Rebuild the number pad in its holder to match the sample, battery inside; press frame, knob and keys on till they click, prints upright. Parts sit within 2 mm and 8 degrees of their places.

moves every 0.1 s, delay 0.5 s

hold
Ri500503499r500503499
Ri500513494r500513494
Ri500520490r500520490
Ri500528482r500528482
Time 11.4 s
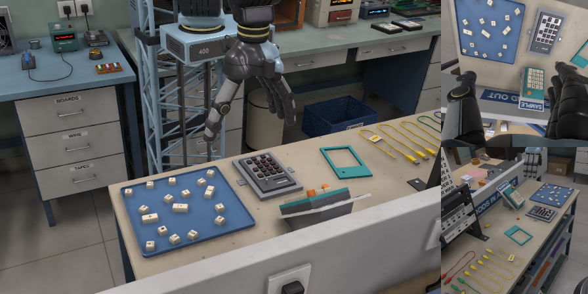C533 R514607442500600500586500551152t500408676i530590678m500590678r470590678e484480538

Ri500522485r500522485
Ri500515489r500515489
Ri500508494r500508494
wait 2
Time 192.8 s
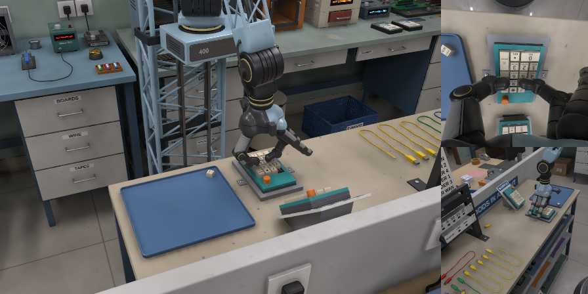C533 R529660479508600503592491538015t500480658i530624657m500518660r470623659e490491524

Rt500497504
R501504501
R501501501t500497505
R500497501500499500500
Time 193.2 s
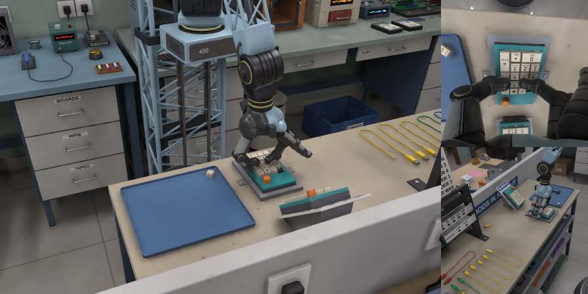C533 R528661478508600503592492538014t500481655i530624657m500518660r470623659e491491524

R491488501500493500500t500497505
R479480500500486499500t500497503
R463481498501477499500t500500499
R454489498501470500500
R449497497501465500500t500502497
R444505497500462500500t500501498
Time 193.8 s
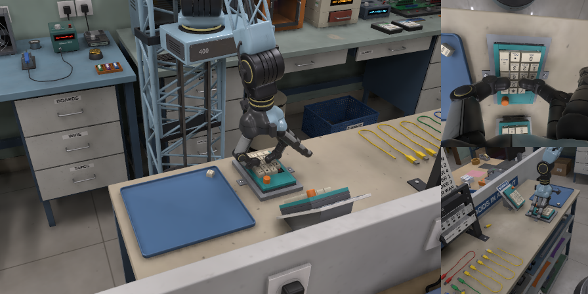C533 R529660479507600503592492539015t500480658i530624657m500518660r470623659e491491525

R445513497500464500500
R462519498500475500500
R482517499500487500500
R495510500500495501500
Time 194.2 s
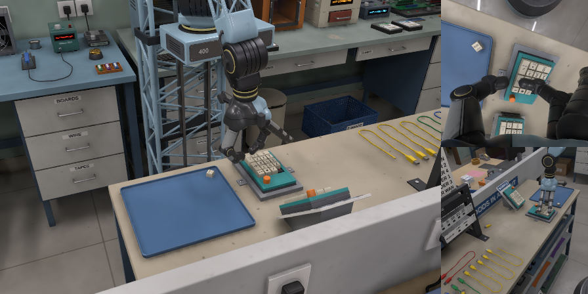C533 R516654478507600505576492564016t500478660i530624657m500518660r470623659e477487528

hold
hold
hold
hold
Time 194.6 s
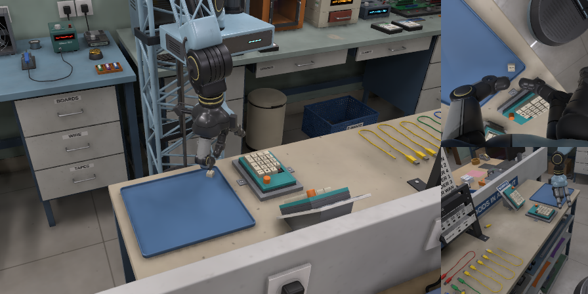C533 R494659477504600508536491593015t500480658i530624657m500518660r470623659e458493526

hold
hold
R500503501
R500507501
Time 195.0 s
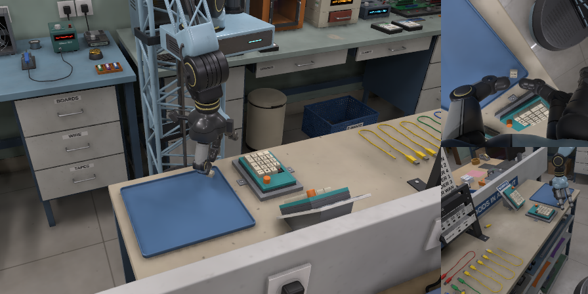C533 R493660477503600508534491594015t500480658i530624657m500518660r470623659e459494525

R500511501
R500513500
R500511500
R500508500
R500505500
R500503500t500501500m500498500r500502498
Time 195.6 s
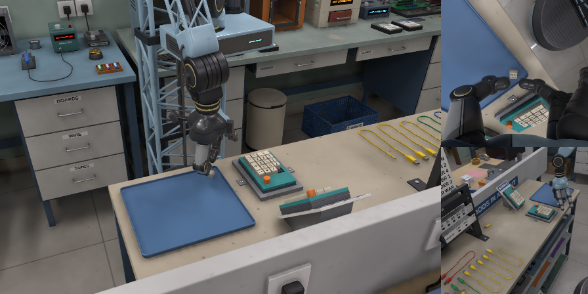C533 R493662478503600508534491594015t500480658i530624657m500518660r470623659e459494524

Rt500505500m500495500
R500501500
Rm500495500
Rt500499500m500499500
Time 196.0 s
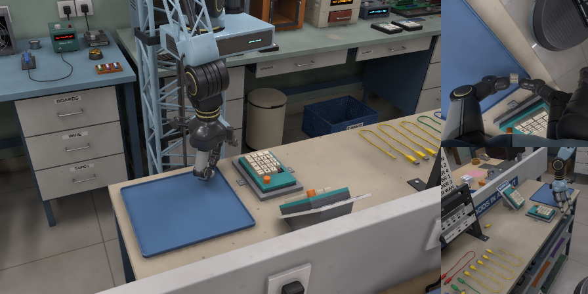C533 R493666478503600508534491594015t500480658i530624657m500518660r470623659e460497521

Rt500500499i500498503m500497498r500501499
Ri500497503r500499500
Rt500502499i500495504r500499501
R500497500t500502499i500494505r500499500
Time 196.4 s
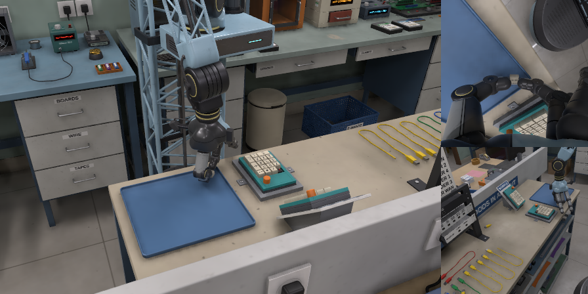C533 R493667477503600508534491594010t500482658i530624657m500516660r470622659e460498521

R500493500500502500500i500495504r500501499
R503486500500509500500i500496503
R507481500500517500500r500497502
R512480500500529500500
